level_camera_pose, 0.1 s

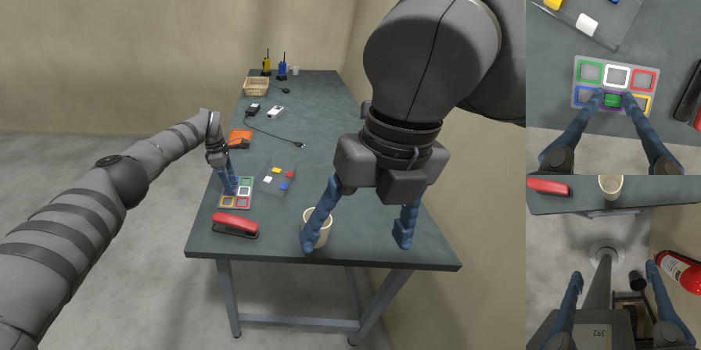R 132 285 207, 0 100 0, 100 0 4, 124. L -112 567 641, 21 98 -1, -6 0 -100, 39. Camera 598, 0 63 78, 100 0 0
R533571302500600500600500504124 L472642410521598499494500400039

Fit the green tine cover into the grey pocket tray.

L475631409522598501504500400039
